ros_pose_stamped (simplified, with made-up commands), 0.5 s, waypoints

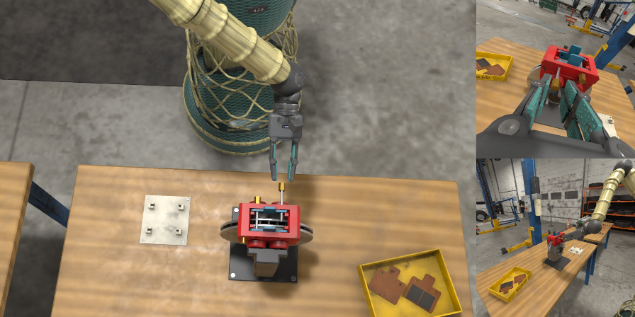R 729 -69 300, 83 -23 -51, -27 -96 0, 28. Base. Camera 1100 -262 1435, -35 8 -93, 23 97 -1
pose: {position: {x: 0.7294, y: -0.0689, z: 0.2997}, orientation: {x: 0.862, y: -0.116, z: 0.489, w: 0.067}}
gripper: {position: 0.0279}
base: {forward: 0.0000, left: 0.0000, turn_left: 0.000}

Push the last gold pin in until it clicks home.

pose: {position: {x: 0.7303, y: -0.0684, z: 0.2997}, orientation: {x: 0.862, y: -0.120, z: 0.487, w: 0.070}}
gripper: {position: 0.0020}
